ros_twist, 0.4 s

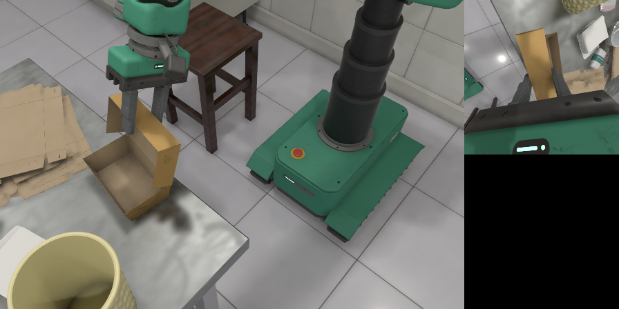R 738 -39 128, 40 4 -92, 91 -14 39, 40. Camera 952 362 612, -43 -42 -80, -68 74 -2

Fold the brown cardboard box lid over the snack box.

twist: {linear: {x: 0.051, y: -0.007, z: -0.003}, angular: {x: 0.08, y: 0.59, z: 0.00}}
gripper: {position: 0.038}
